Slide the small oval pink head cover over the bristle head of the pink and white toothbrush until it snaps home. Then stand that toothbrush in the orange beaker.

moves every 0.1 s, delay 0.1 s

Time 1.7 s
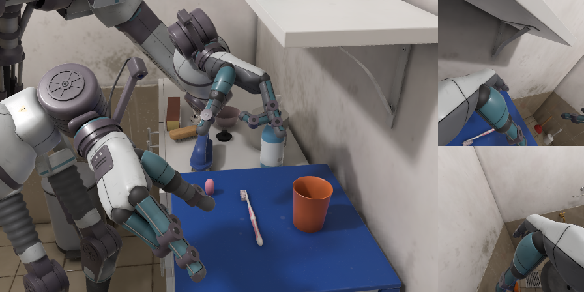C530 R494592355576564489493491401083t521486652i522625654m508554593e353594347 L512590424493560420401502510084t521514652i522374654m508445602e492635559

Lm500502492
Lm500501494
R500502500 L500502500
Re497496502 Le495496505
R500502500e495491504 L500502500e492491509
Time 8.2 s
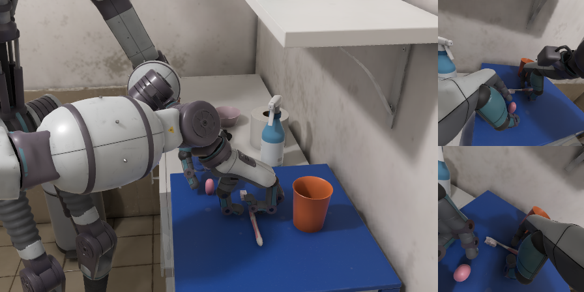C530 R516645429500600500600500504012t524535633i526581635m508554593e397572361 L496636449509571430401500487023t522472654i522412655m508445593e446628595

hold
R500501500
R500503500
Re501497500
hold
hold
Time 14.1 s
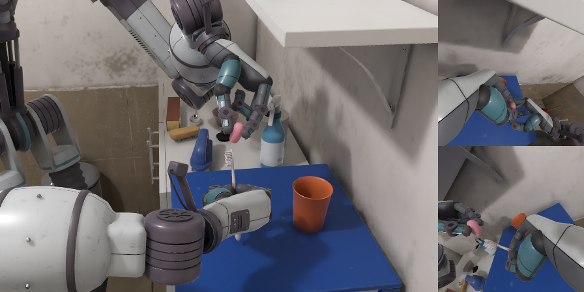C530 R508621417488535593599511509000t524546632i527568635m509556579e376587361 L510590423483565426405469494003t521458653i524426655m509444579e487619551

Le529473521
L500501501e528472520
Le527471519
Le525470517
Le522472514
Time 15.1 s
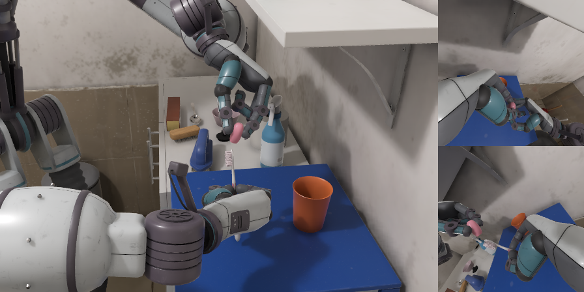C530 R508620417488535593599511509000t524545633i527568635m509556579e376587361 L510589423483565426405469494003t521458653i524426655m509444579e504600563

R500502500 L499503500499498501500e499501500
R500504499 L498505501499495501500e497504498
R500505498 L498506501499493501500e495507496
R500504498 L498506500499493501500
R500504498 L498506500499493501500
R500504498 L497507500499493501500
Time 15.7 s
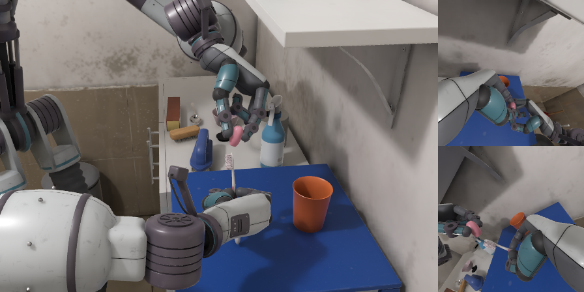C530 R508622416488535593599511509000t524545633i527568635m509556579e376588362 L509592424489563424407467486003t521458653i524426655m509444579e502604562

R501503499 L497505500499494501500
R501502499 L498504500500495500500
L500503500500497500500
hold
hold
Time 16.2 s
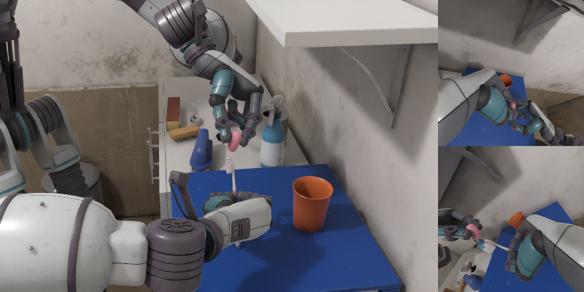C530 R508623416488535593599511509000t524545633i527568635m509556579e376589362 L508594424495563422409466478003t521458653i524426655m509444579e500606560

hold
L500502499501499500500
L500503498
L500504498501499500500
L500504499
L500503499
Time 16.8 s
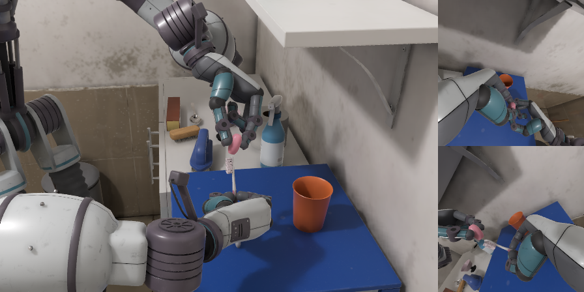C530 R508623416488535593599511509000t524545633i527568635m509556579e376589362 L509595423496563423409466477003t521458653i524426655m509444579e499607558

L500503499
L499502500
L498502501
L497501502
L497501502
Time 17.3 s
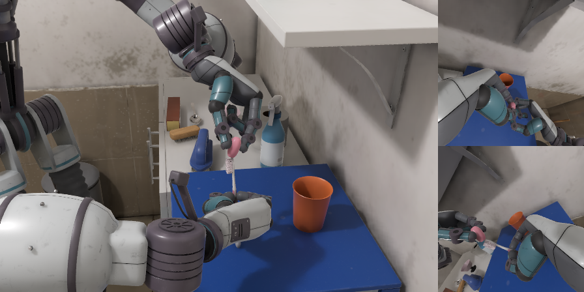C530 R508623416488535593599511509000t524545633i527568635m509556579e376589362 L508597423496564423409466477003t521458653i524426655m509444579e499608559

L497501502
L498501501500500499500
Rt503509497 L497502501497499496500t504481494e497501507
L496504501494497492500
L494506502492496489500
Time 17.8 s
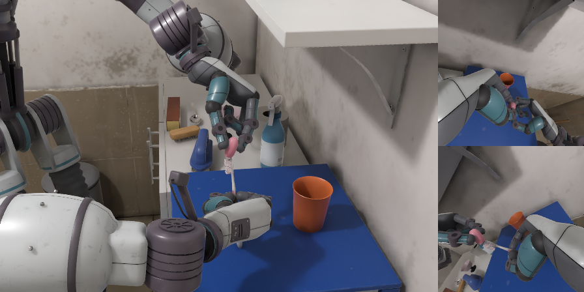C530 R508624416488535593599511509000t524545633i527568635m509556579e376589362 L507597424499562421408469476003t521458653i524426655m509444579e497609561

L493507501491495487500
R500500500 L494507500490495485500e483513514
R500500500 L495507500490495486500e483512513
L496505500493497491500e488509509
hold
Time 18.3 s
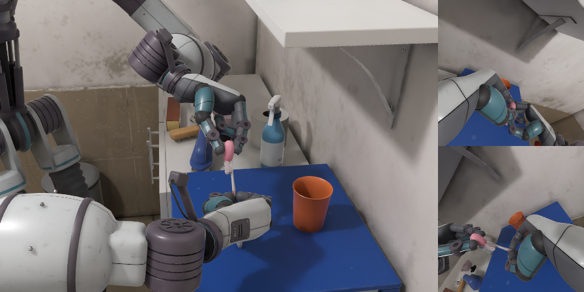C530 R508624416488535593599511509000t524545633i527568635m509556579e376589362 L505600424519547414405487472003t522458653i524426655m509444579e489614567

hold
hold
L500502499499500498500
L499503500498499496500
L498503500497499496500
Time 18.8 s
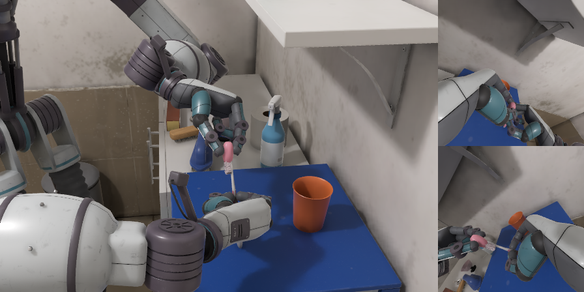C530 R508624416488535593599511509000t524545633i527568635m509556579e376589362 L505600424521544413405489472003t522458653i524426655m509444579e488615568

L498503500497499496500
L498503500497499496500
L498503499497499495500
L499505498497499496500
L500508498498499497500
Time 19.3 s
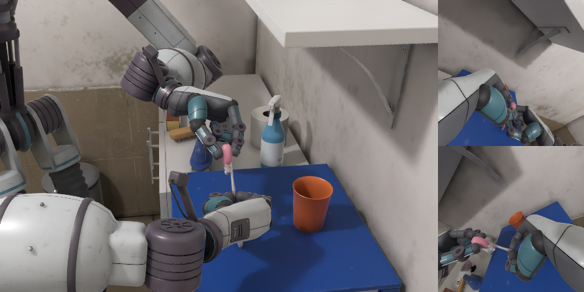C530 R508624416488535593599511509000t524545633i527568635m509556579e376589362 L504602423526538411405496470003t522458653i524426655m509444579e485618569

L501511496499500498500e498502501
L501511496499500499500e499501500
L501507497
hold
hold
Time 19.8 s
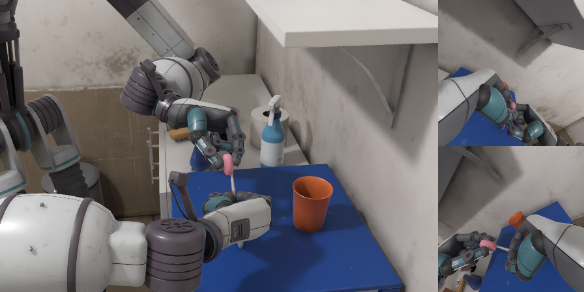C530 R508624416488535593599511509000t524545633i527568635m509556579e376589362 L505606422528536411405497470003t522458653i524426655m509444579e484618569

hold
R500500501t501504498i501494496
Rt501500500i500499500
R500501501t500499500i500501500
R500500500
R501496488t500499500i500501500
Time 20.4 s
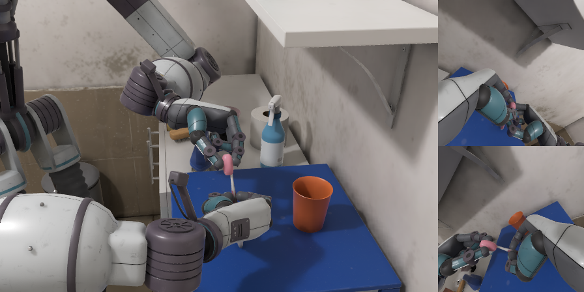C530 R508624416488535593599511509000t524544633i527569635m509556579e376589362 L505606422527536411405497470003t522458653i524426654m509444579e484618569

R503490473i500502500 L501500499501500500500
R502486460t500495500i499505500m500500501 L502497494503500501500
R498485454t501492500i499510500m500499506e503485492 L504495489507500502500
R492486451t500489501i498512500m500498509e499484491 L505493485510500503500
R489486450t500489502i498511500m500498509e497485491 L506491482513500504500
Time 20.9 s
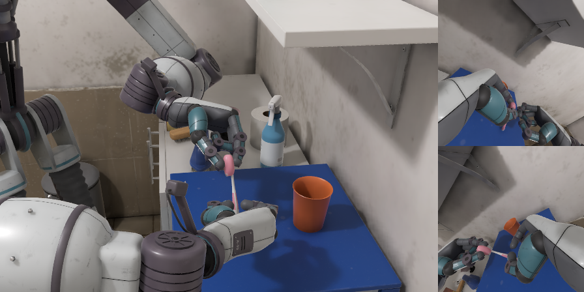C530 R508618399488535593599511509007t524538633i526576635m509555582e377583359 L506605419527542413405497469003t522458653i524426655m509444579e487618562

R487488451t500494500i499507500m500500507e497488492 L506492480514500504500
R487489452t500498499m500501505e499488493 L507493479514500504500
R489489459 L507493479514500504500
R491491467m500500502 L507494480513499504500
R495496482 L505496483511500504500
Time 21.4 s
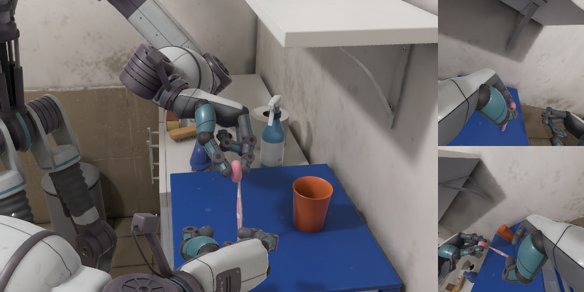C530 R502612375488535593599510508019t524531633i525585635m508554592e376578356 L509602409523563426405498469003t522458653i524427654m509444579e493614541

Rm500500501 L504497487509500503500
R500499501 Le506494485
hold
R500500500 L501500501
L501499500500500500500
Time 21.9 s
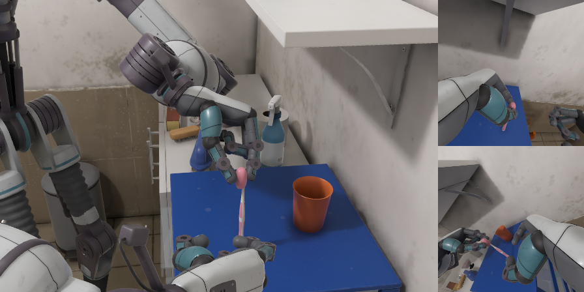C530 R501611372488535593599511509019t524531633i525585635m508554593e376577356 L510601405520571433405497468003t522458653i524427654m509444579e495612534

hold
L500504500
L500508500
L500510500
L500512500
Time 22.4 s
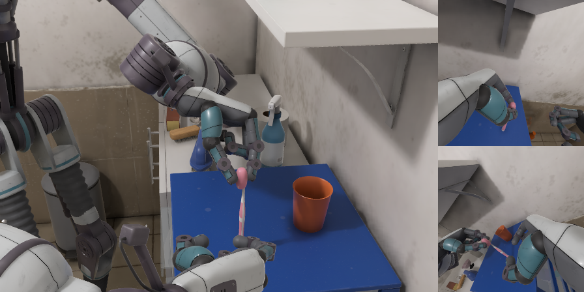C530 R501611372488535593599511509019t524531633i525585635m508554593e376577356 L510602405521571432405498469003t523458653i524427654m509444579e494613535

L500512500
Lt500479493
hold
hold
L501505498
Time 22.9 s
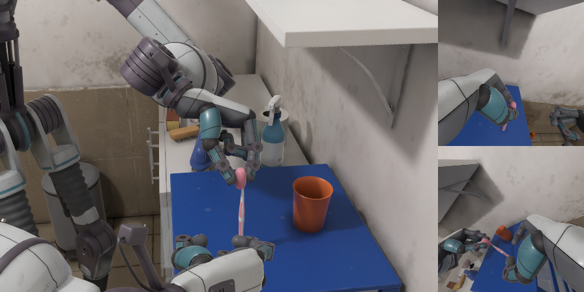C530 R500611372488535593599511509019t524531633i525585635m508554593e377578356 L510602406521570432405498469003t524458653i524427654m509444579e494613536

L501499498
L501495498e504495494
L501491498
L501491499
hold
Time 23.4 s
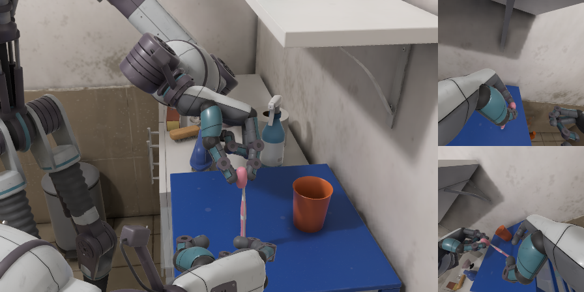C530 R501611372488535593599511509019t524531633i525585635m508554593e376577356 L510600405520571433405497469003t522458653i524427654m509444579e496612533

L499500501
hold
Lt503480494i503519494
hold
L501497504499499499500
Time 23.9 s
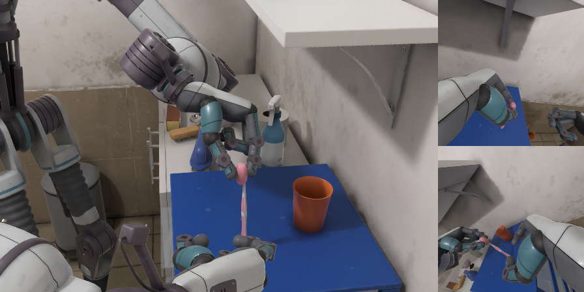C530 R501611372488535593599511509019t524531633i525585635m508554593e376577356 L510599405520571433405497468003t522458653i524426655m509444579e495612533

L504489512495497498500
L508481521491495496500
L511474528488493495500e502500526
L512470532486492494500e502499529
L513469534486492493500e500499530
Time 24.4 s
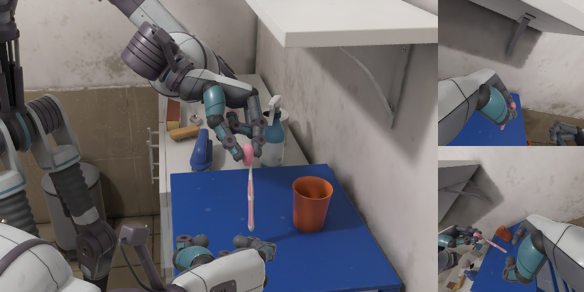C530 R501611372488535593599511509019t524531633i525585635m508554593e376577356 L514590414530560426408498461003t522458653i524426655m509444579e496612543

L514475534486491493500e497501532
L516483534485491493500e495502536
L518494534485491493500t504481493i503520492e491503541
L521505534486491493500e488504545
L520509531487492493500e487503541
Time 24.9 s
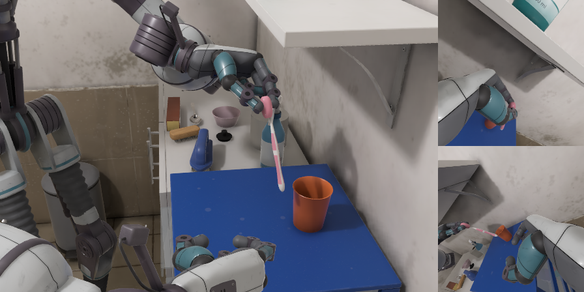C530 R501611372488535593599511509019t524531633i525585635m508554593e376577356 L523580432548535420415497448003t522458653i524426655m509444579e493612563

L517511526489494495500e488502534
L511508517493496497500e492502522
L505503507497498498500e496501509
Le498500501
hold
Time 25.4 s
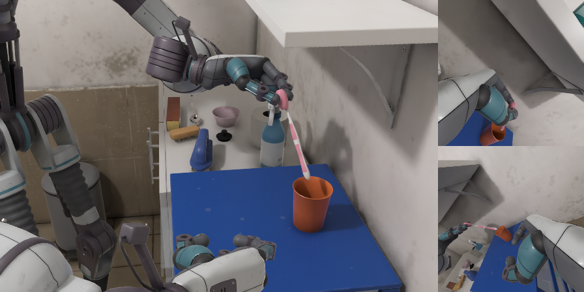C530 R501611372488535593599511509019t524531633i525585635m508554593e376577356 L530582442556521420419496442003t523458653i524427655m509444579e489613573

hold
hold
hold
L501501499
hold
